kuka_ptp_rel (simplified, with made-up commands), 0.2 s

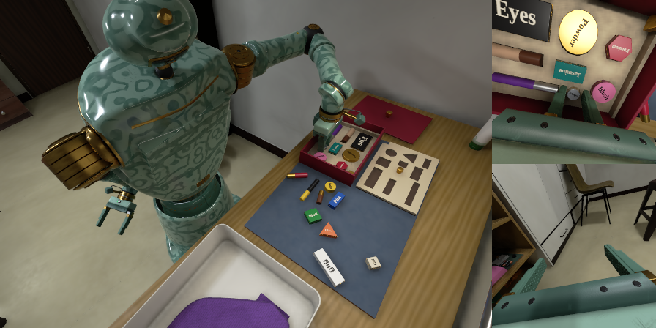R joints -34 -1 -29 39 46 121 149, -132 -323 497, 36 -89 -28, -93 -36 -4, 110. L joints 91 83 -80 132 -129 102 21, 411 347 766, 0 -1 -100, 5 -100 1, 29. Torso joints 142. Base. Camera 657 -242 1367, -50 45 -74, 74 67 -9

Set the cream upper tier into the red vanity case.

R: PTP_REL {A1 0.02, A2 -0.01, A3 -0.01, A4 -0.05, A5 0.01, A6 0.00, A7 0.03}
L: PTP_REL {A1 1.27, A2 0.37, A3 1.14, A4 0.51, A5 0.73, A6 2.22, A7 -1.04}
